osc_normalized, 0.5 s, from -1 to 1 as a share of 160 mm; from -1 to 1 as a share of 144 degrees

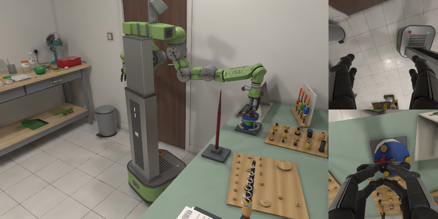R 295 -698 162, 0 0 -100, 97 23 0, 13, tips 18 -14 146, 18 15 147, -18 5 143, -18 -5 143. L 36 471 124, 0 0 -100, 0 -100 0, 126, tips 18 74 147, 18 -74 147, -18 -74 147, -18 74 147. Base. Camera -1017 -1483 820, 55 73 -41, 79 -61 -3

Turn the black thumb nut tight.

[-0.022, -0.002, -0.003, -0.001, -0.002, -0.082, 1.00, 0.000, 0.000, 0.000, 0.000, 0.000, 0.000, 0.000, 0.000, 0.000, 0.000, 0.000, 0.000, 0.000, 0.000, 0.000, 0.000, 0.000, 0.000, -1.00, 0.000, 0.000, 0.000, 0.000, 0.000, 0.000, 0.000, 0.000, 0.000, 0.000, 0.000, 0.000, 0.000, 0.000, 0.000]
